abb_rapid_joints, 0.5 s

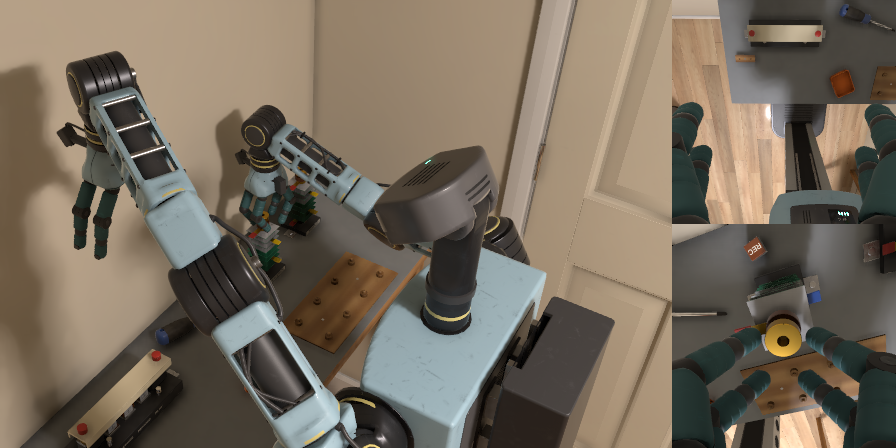R joints 58 26 -21 61 35 -115 110, 581 -344 161, -3 0 -100, -27 -96 0, 31, tips 18 -24 131, 19 23 131, -19 19 130, -19 -19 130. L joints 144 2 -138 40 -26 111 -65, 506 119 514, 0 0 -100, 0 -100 0, 112, tips 19 66 131, 19 -66 131, -19 -66 131, -19 66 131. Torso joints 706. Base. Camera -214 786 1302, 38 -67 -64, -86 -51 3
T_ROB_R: MoveAbsJ [58.0,26.3,-20.7,61.5,34.9,-114.9,110.1], vmax, fine, tool0;
T_ROB_R: g_MoveTo 30.8;
T_ROB_R: Set_thumb [18.4,-23.6,131.0];
T_ROB_R: Set_index [18.6,23.3,130.8];
T_ROB_R: Set_middle [-18.6,18.7,129.8];
T_ROB_R: Set_ring [-18.6,-18.7,130.1];
T_ROB_L: MoveAbsJ [144.3,2.0,-138.2,40.0,-26.1,110.6,-64.6], vmax, fine, tool0;
T_ROB_L: g_MoveTo 111.7;
T_ROB_L: Set_thumb [18.6,66.1,131.0];
T_ROB_L: Set_index [18.6,-66.1,131.0];
T_ROB_L: Set_middle [-18.6,-66.1,131.0];
T_ROB_L: Set_ring [-18.6,66.1,131.0];
Set_torso [706.2];
Set_base [0.0,0.0,0.0];

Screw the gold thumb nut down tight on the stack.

T_ROB_R: MoveAbsJ [62.1,31.9,-31.5,58.6,43.6,-110.0,41.4], vmax, fine, tool0;
T_ROB_R: g_MoveTo 30.4;
T_ROB_R: Set_thumb [18.5,-24.1,131.0];
T_ROB_R: Set_index [18.6,23.0,130.8];
T_ROB_R: Set_middle [-18.6,23.1,130.8];
T_ROB_R: Set_ring [-18.6,-22.7,131.1];
Set_base [0.1,0.0,0.0];
